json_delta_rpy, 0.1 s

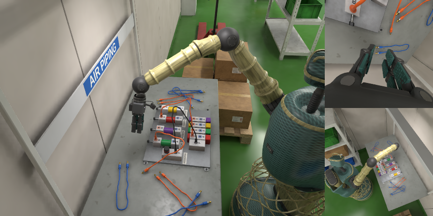R 890 -163 191, 21 34 -92, 26 89 39, 30. Base. Camera 880 756 1078, -11 -76 -64, -98 17 -4

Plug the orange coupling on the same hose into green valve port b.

{"arm": {"position": {"x": 1.7, "y": 8.0, "z": -1.2}, "rotation": {"roll": 1.7, "pitch": 1.7, "yaw": -6.5}, "grip": 0.28}}
